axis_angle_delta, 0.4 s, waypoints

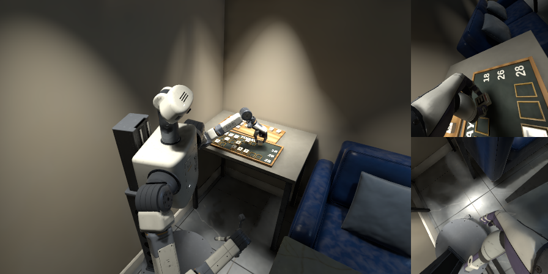R 285 -30 622, -74 26 -62, 67 25 -70, 96, tips 15 -12 123, 21 106 124, 4 106 125, -13 107 122, -28 104 102. L 406 602 828, 2 1 -100, -99 -15 -2, 12, tips 15 -28 124, 16 -66 125, 7 -44 63, -10 -41 57, -22 -41 51. Base. Camera 371 -681 1672, -21 81 -54, 97 24 -2

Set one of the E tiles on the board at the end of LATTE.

left position: 0.0 -8.7 -0.8; rotation: -0.04 0.01 -1.00 18.2; gripper: 0.0; thumb: 0.1 -1.2 -0.3; index: 0.2 1.2 -0.3; middle: 0.0 0.0 0.0; ring: 0.0 -0.1 -0.1; little: 0.0 0.0 -0.1
base: 0.0 0.0 0.0
